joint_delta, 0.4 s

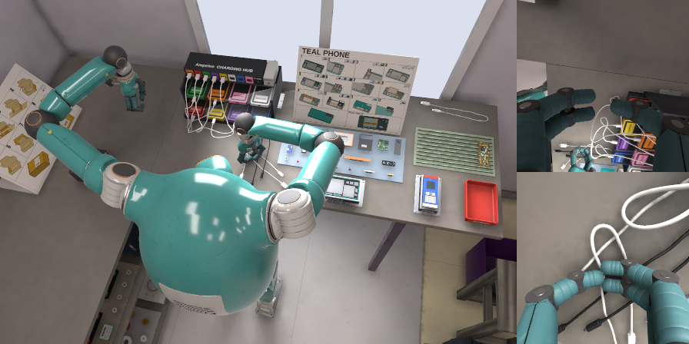R joints 69 28 -73 99 -114 88 -57, 374 -9 2, 0 0 -100, 76 -65 0, 0, tips 0 -8 131, 12 6 132, -12 6 132. L joints 65 88 -48 105 -82 95 40, 412 389 222, 0 0 -100, 100 8 0, 16, tips 0 17 129, 12 -16 130, -12 -16 130. Torso joints 486. Base. Camera -354 -322 1348, 44 18 -88, 21 -97 -9

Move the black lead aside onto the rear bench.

R517506486504515490388500t500506495i500493496m500494496 L500500500500500500500499t500500500i500500500m500500500 B500500500
